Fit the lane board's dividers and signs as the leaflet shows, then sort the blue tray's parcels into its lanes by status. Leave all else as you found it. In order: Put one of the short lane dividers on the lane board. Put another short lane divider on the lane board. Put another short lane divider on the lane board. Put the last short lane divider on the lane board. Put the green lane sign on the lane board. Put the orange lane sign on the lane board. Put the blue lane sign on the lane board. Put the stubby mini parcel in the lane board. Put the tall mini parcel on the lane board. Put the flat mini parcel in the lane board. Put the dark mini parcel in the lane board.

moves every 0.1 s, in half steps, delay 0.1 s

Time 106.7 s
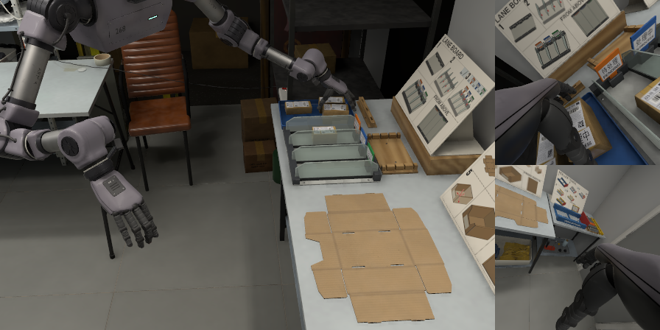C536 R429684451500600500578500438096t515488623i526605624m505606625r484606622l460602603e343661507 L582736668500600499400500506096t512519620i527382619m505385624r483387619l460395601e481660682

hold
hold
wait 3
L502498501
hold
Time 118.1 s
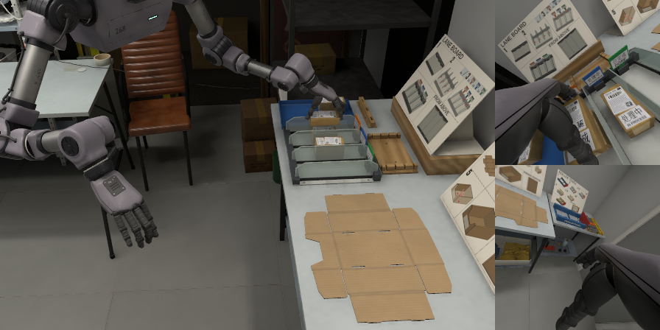C536 R429684451500600500578500438096t515488623i526605624m505606625r484606622l460602603e343661507 L565722628500600500400500496096t513515622i526394624m505394626r484394621l462405607e469673667

L528500396500502500500
L530500397t503470506r500505501
L530498397
L529498398
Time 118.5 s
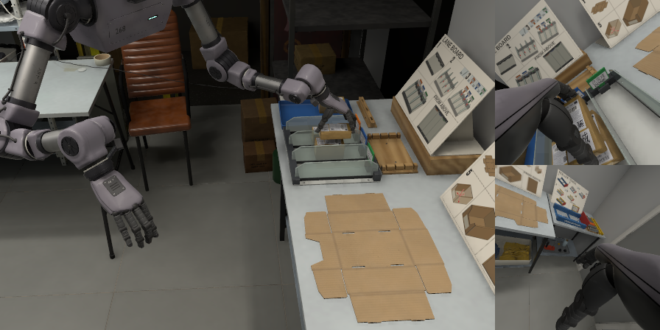C536 R429684451500600500578500438096t515488623i526605624m505606625r484606622l460602603e343661507 L573722602500600500400500496096t514515622i526394624m505394626r484394621l462405607e476674635

L525500411500502497500
L521500429
L512500458
L504498483500500500500
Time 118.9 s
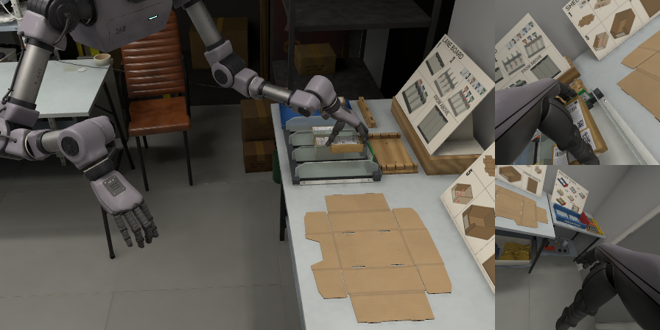C536 R429684451500600500578500438096t515488623i526605624m505606625r484606622l460602603e343661507 L578722584500600500400500497096t514515622i526394624m505394626r484395621l462405607e481670620

L500500497
hold
hold
L502524501497500500500
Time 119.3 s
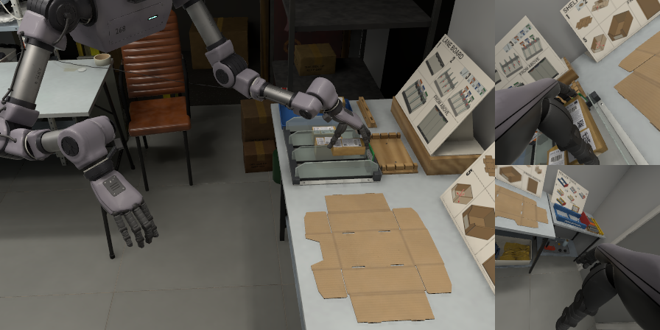C536 R429684451500600500578500438096t515488623i526605624m505606625r484606622l460602603e343661507 L578722583500600500400500497096t514515622i526394624m505394626r484395621l462405607e481670620

L502550501
L500564500497498500500
L501568498496498499500t501470506i499520504r500505501
L500564500
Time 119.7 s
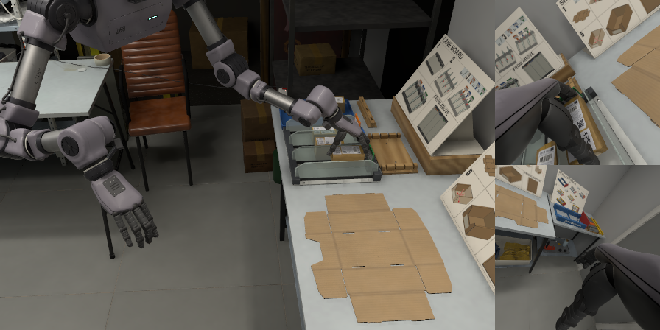C536 R429684451500600500578500438096t515488623i526605624m505606625r484606622l460602603e343661507 L578732583500600498400500497096t514515622i526394624m505394626r484395621l462405607e482669619

L499556502
L500536500
L500520500
hold
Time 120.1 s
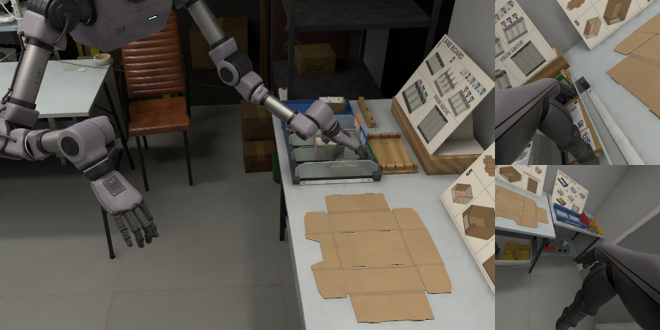C536 R429684451500600500578500438096t515488623i526605624m505606625r484606622l460602603e343661507 L578744583500600497400500497096t514515622i526394624m505394626r484395621l462405607e485666616

hold
hold
Lt497501499i501496498m500492498r499491497l499494497
Lt497512494m500489497r499490497l499495497
Lt497516491i500496498m500489497r499490496l499495497
